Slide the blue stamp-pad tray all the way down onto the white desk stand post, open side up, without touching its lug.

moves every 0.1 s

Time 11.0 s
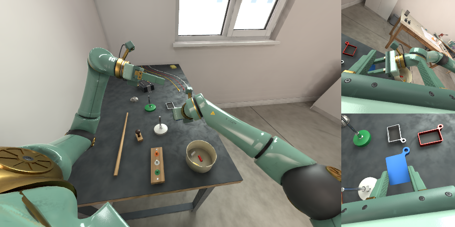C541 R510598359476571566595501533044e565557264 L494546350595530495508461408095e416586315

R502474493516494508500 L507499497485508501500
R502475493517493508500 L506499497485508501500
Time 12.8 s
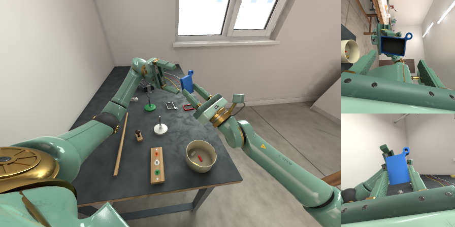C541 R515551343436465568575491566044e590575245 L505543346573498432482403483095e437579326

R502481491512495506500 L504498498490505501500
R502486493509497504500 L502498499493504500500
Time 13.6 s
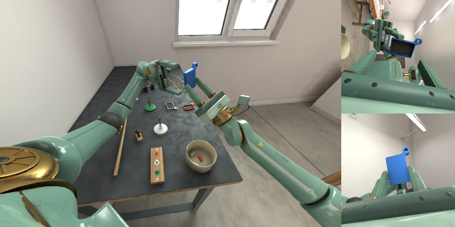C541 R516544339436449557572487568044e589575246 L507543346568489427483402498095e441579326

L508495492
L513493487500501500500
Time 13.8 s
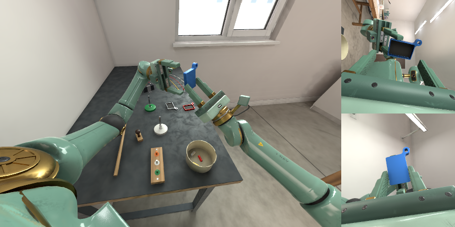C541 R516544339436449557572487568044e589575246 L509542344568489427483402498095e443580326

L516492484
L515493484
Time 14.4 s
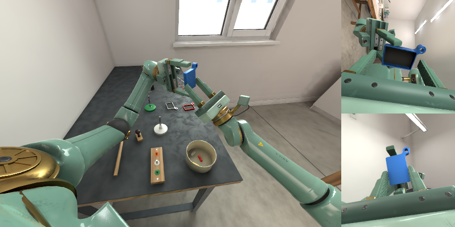C541 R516544339436449557572487568044e588575246 L516539337567489427483402499095e448584324

hold
hold
L500500499500500501460
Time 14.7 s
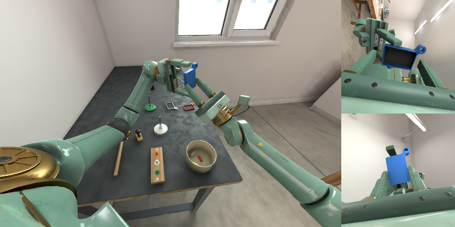C541 R516544339436449558572487568044e589575246 L516539337567489427483402499095e448584323

L500500499500500501460
L500499499500500500460
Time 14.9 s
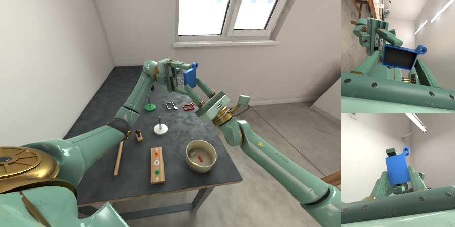C541 R516544339436449558572487568044e589575246 L516539337568490427484401499065e448584324

L499499500500500500460
L499499500500500500490
L499499499500500500490
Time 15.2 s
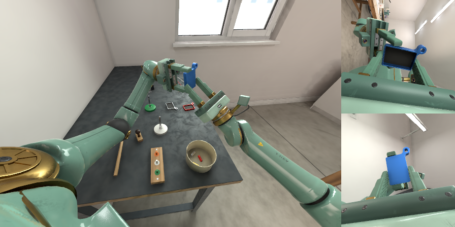C541 R516544339436449558572487568044e588575246 L516539337568490427484401499064e448584324

L500499499500500500490
hold
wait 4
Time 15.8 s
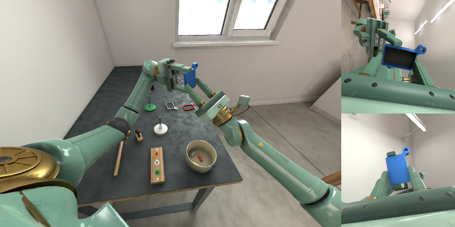C541 R516544339436449558572487568044e589575246 L516539337568490427484401499064e448584324

R499499499501500500527
hold
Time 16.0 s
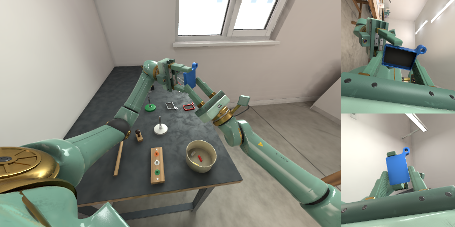C541 R516544339436449557572486568061e588575246 L516539337568490427484401499064e448584324

hold
hold
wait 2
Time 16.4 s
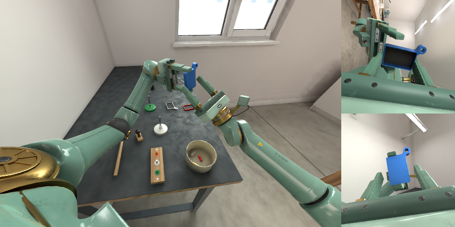C541 R516544339436449557572486568071e588575246 L516539337568490427484401499064e448584324

R502500498 L499500500
R505501495 L498500501
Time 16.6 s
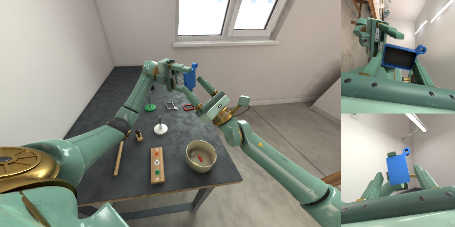C541 R516544339436449557572486568071e589575246 L516540337568490427484401499064e448584324

R510503490499500499500 L496500503
R515504484 L493501505501500501500
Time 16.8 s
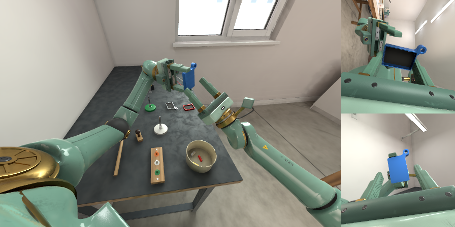C541 R519545336436450558572486568071e591575244 L515540338568490427484401499064e447583324

R516506483498500498500 L490504505503500503500
R512508487497499497500 L488509504506499507500
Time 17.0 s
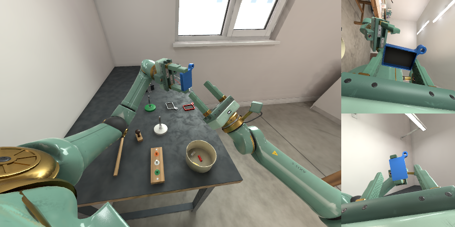C541 R522546333435452559572486568071e595576240 L513541339568494427487401496064e445582325

R507508493495499496500 L486513504509499510500
R502507498493500495500 L484516503512499513500
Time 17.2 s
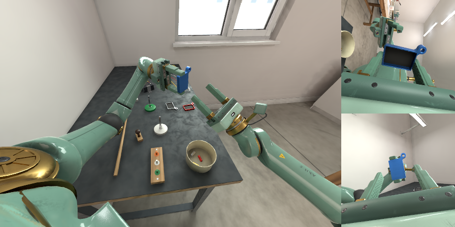C541 R523548332433456560571487569071e598574238 L510544340569504427495401489064e441580326

R499507500492500494500 L484517502513498515500e477485506
R498508501492500493500 L483518501513498515500
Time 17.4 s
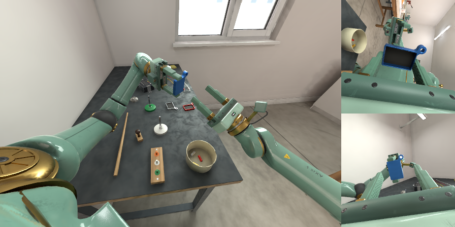C541 R523550332431463563570488570071e600572237 L506548341569519430506402479064e436576327

R499508501492500493500 L483518502513499515500
R498508501492500494500 L482518503513499515500
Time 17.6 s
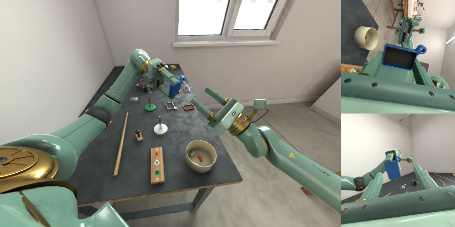C541 R523552333430470565570489571071e602569237 L503552341566533433516406470064e431573328

R498507500492500494500 L482517502513498515500
R499507501492500493500 L482517502513498515500
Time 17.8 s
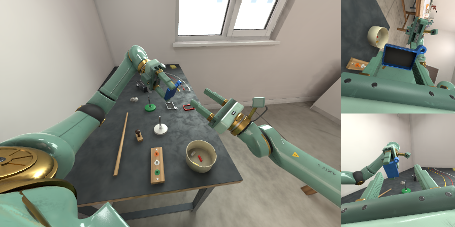C541 R523553333429477566569490571071e603566237 L499556342563546438527411462064e426570328

R499508501492500493500 L482517503514498515500
R498508500492500494500 L482517503513499515500
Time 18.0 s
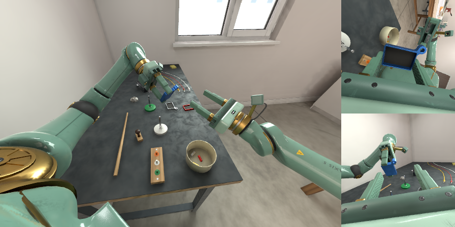C541 R522555333428484567569491572071e604562238 L495560343559558444537419454064e421566328

R498508500492500494500 L481517503513499515500
R499508500492500493500 L481516504513498515500
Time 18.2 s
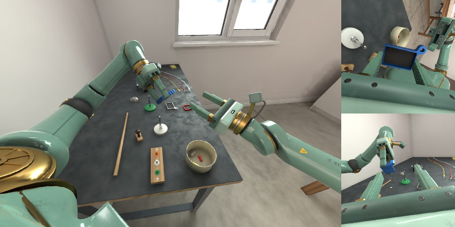C541 R522557333427491568568492572071e605558238 L492564343552569450545428447064e418563328

R499508500492500493500 L481516504513498515500
R499508500492500493500 L481516504513498515500
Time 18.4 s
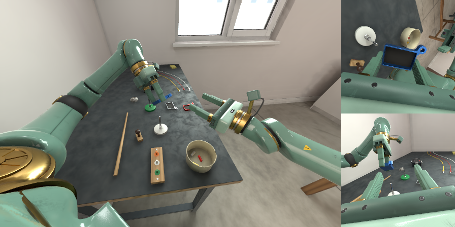C541 R522559334427499568568493573071e606553239 L488568344545579458553439442064e414560328

R498508500491500493500 L481516504513499515500
R498508500491500493500 L480516504513498515500
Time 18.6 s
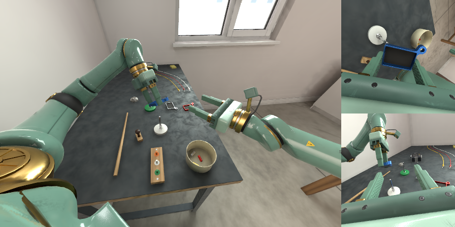C541 R522560334427505568568494573071e606547240 L485570345539585464559448438064e411557327

R499508500492500494500 L480515504513498515500
R499507500492500494500 L480514504513498515500
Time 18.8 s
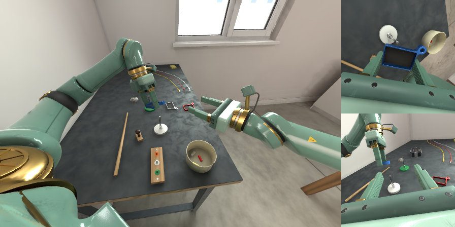C541 R522563334427513567568496574071e606541241 L480575347527593476566464434064e409555326

R499508500492500493500 L480514504513499515500
R499508500492500493500 L480514504512499515500
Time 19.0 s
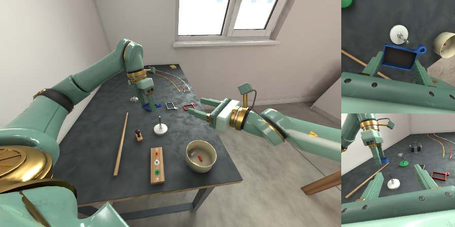C541 R522565334428521566567497574071e605535242 L475578348517597485570477432064e407552326

R498508500492500494500 L482514504512498514500
R499507500493500494500 L484515504511498512500
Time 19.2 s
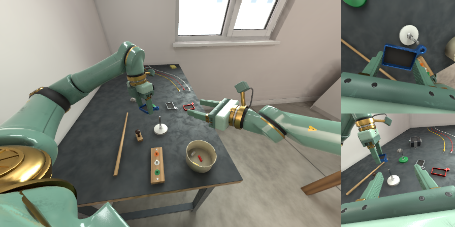C541 R521566334429528565567499574071e602528243 L472581349508600494572490432064e405551325

R500505500494500495500 L488514502508499509500
R501503500496500496500 L492512501504500506500
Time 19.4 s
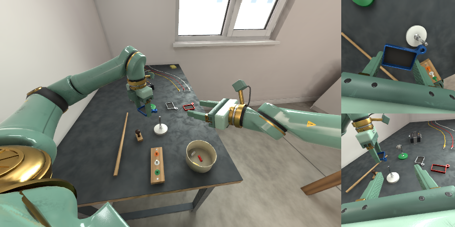C541 R522567334430532564567499574071e600522245 L470584349502600499573498432064e404551324

L496507500502500503500
R499500499499500499500 L499503500
